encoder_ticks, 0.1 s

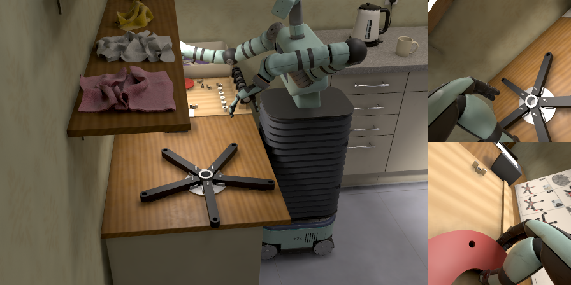R joints 51 34 12 49 93 -112 -42, 597 -368 26, 1 0 -100, 40 92 0, 42, tips 13 11 105, 17 66 105, 3 66 105. L joints 63 142 -57 125 -81 51 -173, 361 469 311, 0 0 -100, -98 -18 0, 81, tips 13 10 103, 18 -89 104, 3 -90 105. Torso joints 213. Base. Camera 618 1945 1123, -8 -84 -54, -100 10 0
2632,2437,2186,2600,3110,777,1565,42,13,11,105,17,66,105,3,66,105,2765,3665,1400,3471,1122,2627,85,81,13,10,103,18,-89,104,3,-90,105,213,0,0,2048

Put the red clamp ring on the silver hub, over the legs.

2632,2442,2185,2620,3125,757,1590,27,15,40,98,17,47,102,3,55,102,2765,3666,1399,3471,1123,2626,84,81,13,10,103,18,-89,104,3,-89,105,213,0,0,2048
